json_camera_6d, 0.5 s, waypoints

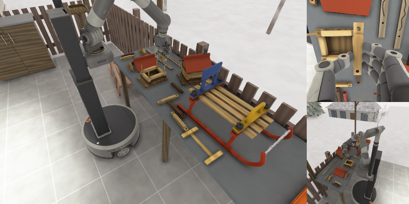R 68 -379 1344, 0 62 78, 89 -36 29, 17, tips 0 -21 175, 30 19 178, 0 19 178, -30 20 178. Base. Camera 867, -2 -72 -69
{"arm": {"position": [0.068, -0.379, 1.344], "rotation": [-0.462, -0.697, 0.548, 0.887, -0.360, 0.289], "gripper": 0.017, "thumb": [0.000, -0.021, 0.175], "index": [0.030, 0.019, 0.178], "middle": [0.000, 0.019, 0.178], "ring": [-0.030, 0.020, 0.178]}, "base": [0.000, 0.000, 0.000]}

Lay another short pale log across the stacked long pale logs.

{"arm": {"position": [0.068, -0.365, 1.338], "rotation": [-0.501, -0.679, 0.537, 0.866, -0.385, 0.320], "gripper": 0.003, "thumb": [0.000, 0.004, 0.164], "index": [0.030, 0.003, 0.173], "middle": [0.000, 0.005, 0.172], "ring": [-0.030, 0.006, 0.173]}, "base": [0.000, 0.000, 0.000]}
